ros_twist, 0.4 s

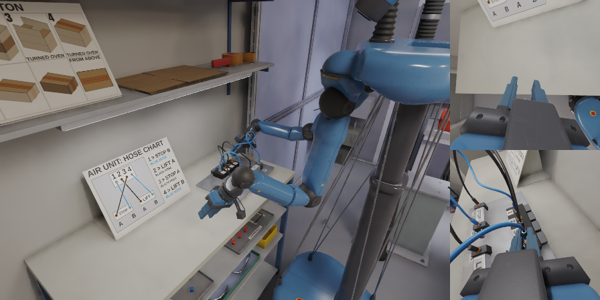R 636 20 100, 14 83 -54, 99 -17 1, 11. L 370 555 156, 54 23 -81, -19 -90 -38, 32. Base. Camera -152 1123 810, 54 -71 -45, -79 -61 0

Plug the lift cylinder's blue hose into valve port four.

right_twist: {linear: {x: 0.000, y: 0.000, z: 0.000}, angular: {x: 0.00, y: 0.00, z: 0.00}}
right_gripper: {position: 0.000}
left_twist: {linear: {x: 0.000, y: 0.000, z: 0.000}, angular: {x: 0.00, y: 0.00, z: 0.00}}
left_gripper: {position: 0.032}
cmd_vel: {linear: {x: 0.000, y: 0.000}, angular: {z: 0.000}}
